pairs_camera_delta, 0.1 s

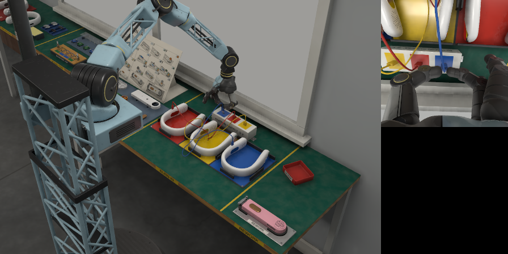R 165 -104 2373, -5 81 59, -72 -44 54, 9, tips 0 -18 158, 30 99 174, 0 14 160, -30 99 174. Base. Camera 1489, 0 -78 -62

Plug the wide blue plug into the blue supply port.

position x=+4 y=-1 z=+5 rotation rx=-0.5 ry=-0.3 rz=+0.4 grip=-9 thumb thumb_x=+0 thumb_y=+3 thumb_z=-1 index index_x=+0 index_y=+1 index_z=+0 middle middle_x=+0 middle_y=-4 middle_z=-2 ring ring_x=+0 ring_y=+0 ring_z=+0 | base forward=+0 left=+0 turn_left=+0.0
